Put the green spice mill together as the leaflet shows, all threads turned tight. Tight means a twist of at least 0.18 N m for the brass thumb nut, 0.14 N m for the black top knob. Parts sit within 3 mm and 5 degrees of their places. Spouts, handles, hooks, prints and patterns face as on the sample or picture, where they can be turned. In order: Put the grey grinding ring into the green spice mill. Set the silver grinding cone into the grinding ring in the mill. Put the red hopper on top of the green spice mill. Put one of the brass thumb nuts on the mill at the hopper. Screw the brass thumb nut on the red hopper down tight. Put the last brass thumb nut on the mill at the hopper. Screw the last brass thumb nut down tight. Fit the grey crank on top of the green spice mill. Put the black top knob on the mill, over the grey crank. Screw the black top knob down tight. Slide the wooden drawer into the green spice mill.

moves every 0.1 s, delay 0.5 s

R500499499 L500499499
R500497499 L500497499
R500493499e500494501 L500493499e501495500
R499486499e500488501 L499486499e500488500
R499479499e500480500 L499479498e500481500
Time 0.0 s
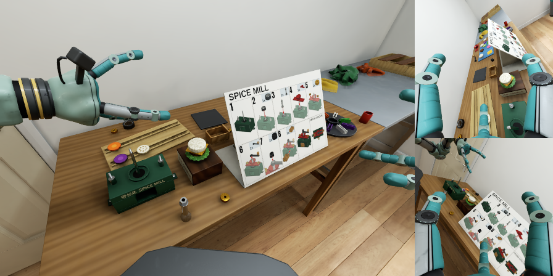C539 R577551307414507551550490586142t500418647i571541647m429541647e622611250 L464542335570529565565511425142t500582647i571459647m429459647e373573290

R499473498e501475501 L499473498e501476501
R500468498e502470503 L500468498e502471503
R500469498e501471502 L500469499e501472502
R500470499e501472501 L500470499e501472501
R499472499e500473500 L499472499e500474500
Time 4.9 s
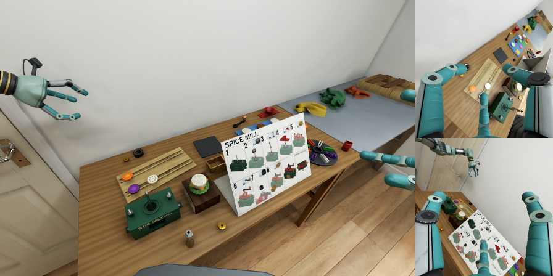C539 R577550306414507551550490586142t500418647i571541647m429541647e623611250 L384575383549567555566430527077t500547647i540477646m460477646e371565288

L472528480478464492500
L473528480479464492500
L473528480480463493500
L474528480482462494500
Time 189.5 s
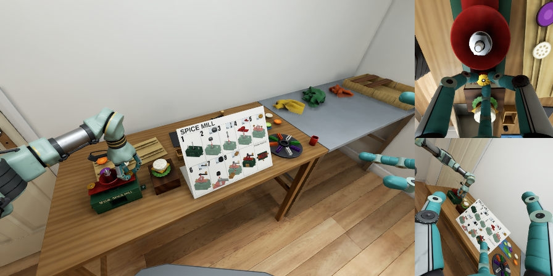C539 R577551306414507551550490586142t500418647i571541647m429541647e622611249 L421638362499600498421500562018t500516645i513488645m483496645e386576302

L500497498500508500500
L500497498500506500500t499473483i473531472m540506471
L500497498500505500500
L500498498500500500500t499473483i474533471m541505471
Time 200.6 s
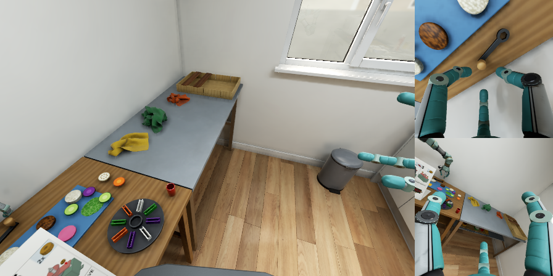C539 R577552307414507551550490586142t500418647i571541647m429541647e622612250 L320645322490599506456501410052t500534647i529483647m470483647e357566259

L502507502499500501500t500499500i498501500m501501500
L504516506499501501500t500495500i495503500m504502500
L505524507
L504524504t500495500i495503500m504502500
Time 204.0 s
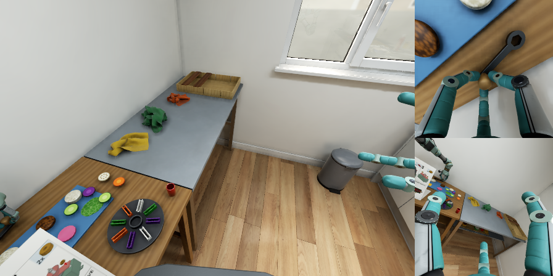C539 R577552307414507551550490586142t500418647i571541647m429541647e622611249 L321653324493600502456499410019t500518646i514492646m484491646e360570265

L566462514498522499500
L566462514499523499500
L566462514499523499500
L565462514499523498500
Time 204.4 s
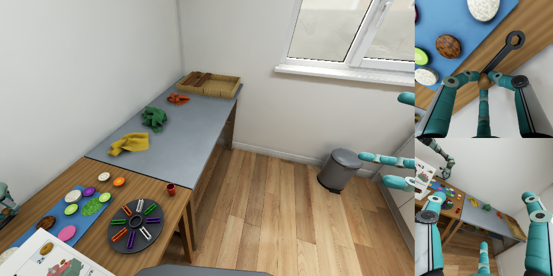C539 R577552307414507551550490586142t500418647i571541647m429541647e622612250 L334641327494600502440497420019t500517646i513492646m484491646e358564261

L565463514498523498500
L565463514498523498500
L565463514498523499500
L565463514499522499500
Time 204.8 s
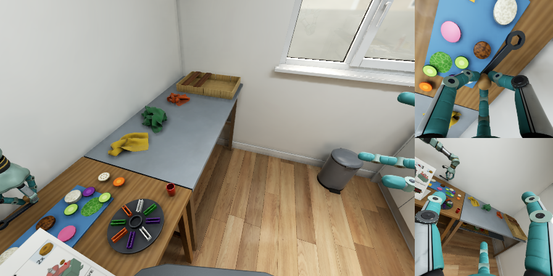C539 R577552307414507551550490586142t500418647i571541647m429541647e622611249 L356629332495600501421497439018t500517646i513492646m484491646e358562262

L565463514499522499500e520489542
L562464513499520498500
L557466512499518498500
L547473510499514499500
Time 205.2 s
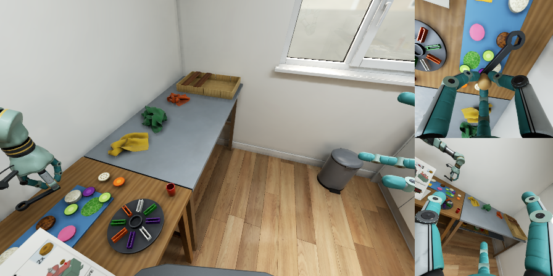C539 R577552307414507551550490586142t500418647i571541647m429541647e622611249 L378616338497600501407497463018t500517646i513492646m484491646e361561271

L537479507499511499500
L522487504500507499500
hold
hold
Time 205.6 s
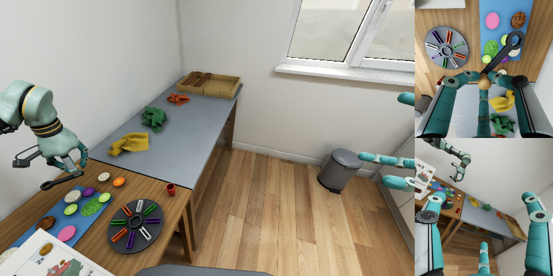C539 R577552306414507551550490586142t500418647i571541647m429541647e622612249 L400604343498600500401498488018t500517646i513492646m484491646e367558284

L499498498500500500500
hold
hold
B499500501
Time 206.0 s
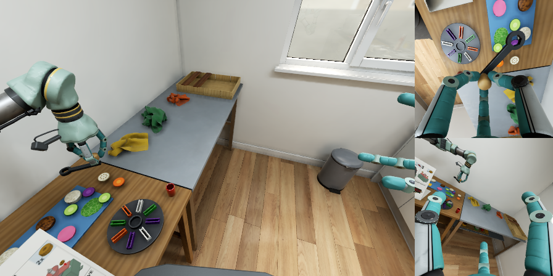C539 R577552306414507551550490586142t500418647i571541647m429541647e622612249 L412598345499600500400499501018t500517646i513492646m484491646e371555290

B491501509
B477502524
B461503542
B449504554
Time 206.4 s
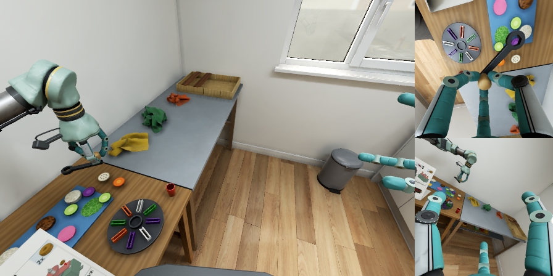C539 R577552306414507551550490586142t500418647i571541647m429541647e622612249 L412598345499600500400499501018t500517646i513492646m484491646e372555291

B442504560
B442504559
B449504553
B463503540
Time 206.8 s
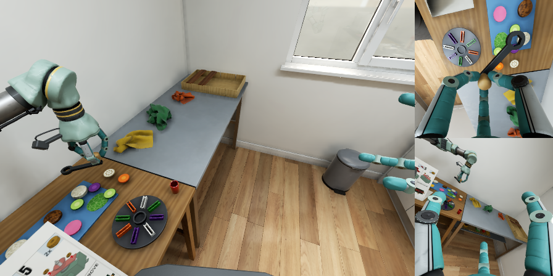C540 R577552305414507550550491586142t500418647i571541647m429541647e621611245 L412598343499600499400499501018t500517646i513492646m484491646e370555286

B480502522
B490502512
B485506518
B470511535
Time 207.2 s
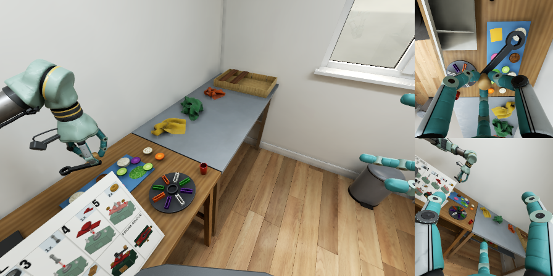C539 R577551306414507551550489586142t500418647i571541647m429541647e624612252 L412597346500600500400500501018t500517646i513492646m484491646e373556293

Lt499481490i475513484m522512487 B455516550
B446519559
B444519562
B449518557
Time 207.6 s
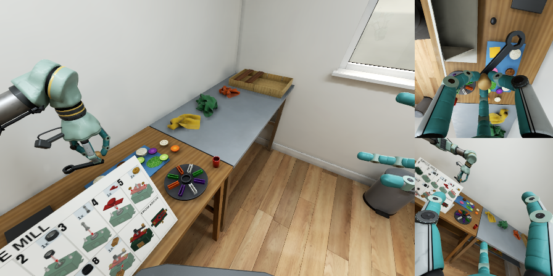C539 R577552308414507551550491586142t500418647i571541647m429541647e622612250 L412598347499600500400499501018t500517646i513492646m484491646e372556293

B460514545
B476508527
L510501510 B489504513
B490507514
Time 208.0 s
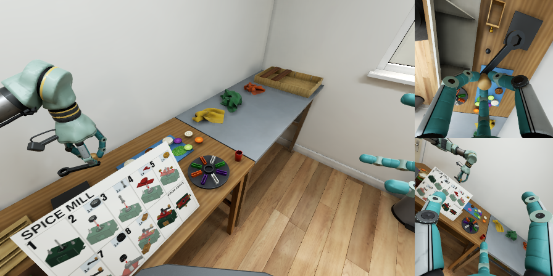C539 R576551304414507551550489586142t500418647i571541647m429541647e623612249 L411597344500600500400500501018t500517646i513491646m484491646e371555289

B479515528
B465524546
B455531557
B450534561
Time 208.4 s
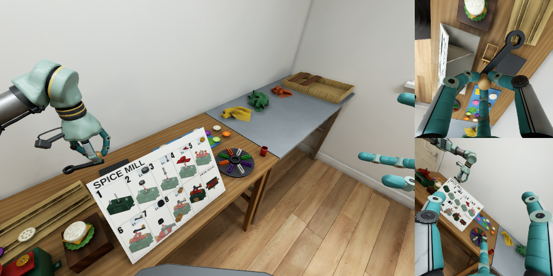C539 R578552308414507551550490586142t500418647i571541647m429541647e623612251 L413597347500600500400500501018t500517646i513491646m484491646e374556294

B452532558
B460527549
B473518534
B488508516
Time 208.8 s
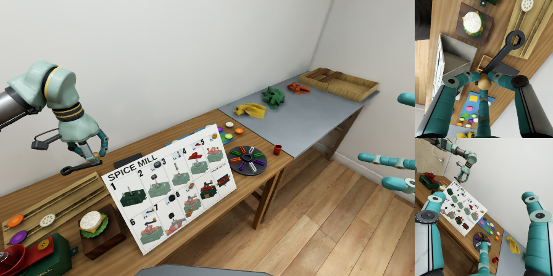C539 R575552304414507550550491586142t500418647i571541647m429541647e619611246 L410598343499600499400499501018t500517646i513491646m484491646e367555285

hold
hold
hold
hold
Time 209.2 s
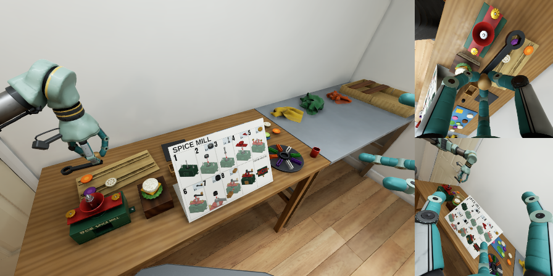C538 R579551307414507551550489586142t500418647i571541647m429541647e626612252 L414598347500600500400500501018t500517646i513491646m484491646e376556295

hold
hold
hold
hold
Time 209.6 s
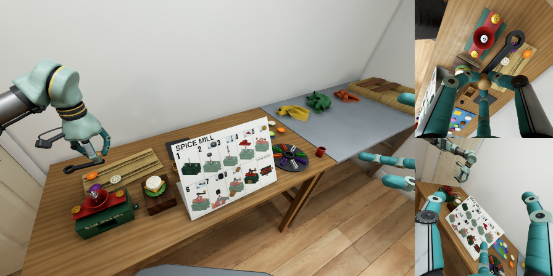C539 R577553307414507550550491586142t500418647i571541647m429541647e620611248 L412598346499600499400499501018t500517646i513491646m484491646e370555290

hold
hold
hold
L510507492502500500500
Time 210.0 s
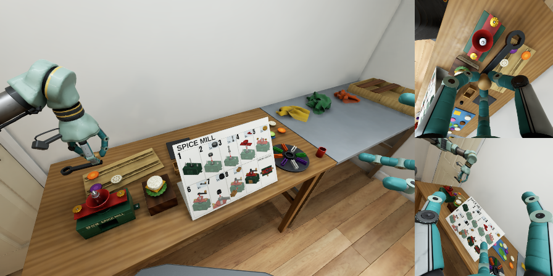C539 R577552306414507551550490586142t500418647i571541647m429541647e623612250 L412598346500600500400500501018t500517646i513491646m484491646e372555291

L521517488503500500500
L532528484505500500500
L535531484505500500500
L529531487505500500500t499481489
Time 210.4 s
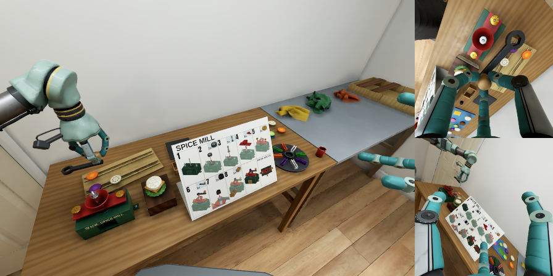C539 R577552306414507551550490586142t500418647i571541647m429541647e622612249 L412598345499600499400499501018t500517646i513491646m484491646e371555290

L518527491t499481489
L507518495t499481489i476514483
Lt499481490m522512487
L500501499t499481490
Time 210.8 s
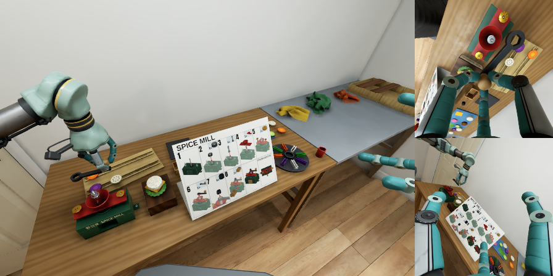C539 R577552306414507551550490586142t500418647i571541647m429541647e622612249 L420604342499600503400499501018t500517646i513491646m484491646e372559291

Lt499481490
R500499499 Lt499481490
Lt499481490
Lt499481490
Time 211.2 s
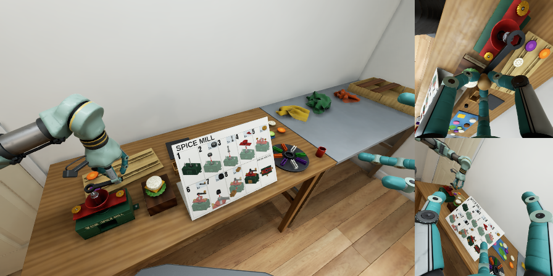C539 R577552306414507551550490586142t500418647i571541647m429541647e622612249 L426614340499600507400499501018t500517646i513491646m484490646e373566291

L499499498t499481490
L498499498t499481490
Lt499481490
Lt499481490
Lt499481490
Lt499481490
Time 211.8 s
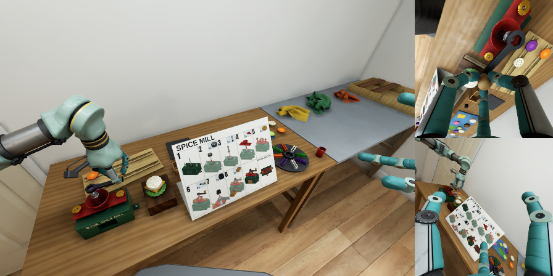C539 R577552306414507551550490586142t500418647i571541647m429541647e622612249 L426614340499600507400499501018t500517646i513491646m484490646e373566291

Lt499481490
L501500499500501501500t499481490
L503503498500502502500t499481490
L504506498500503502500t499481490
L503507498t498481490
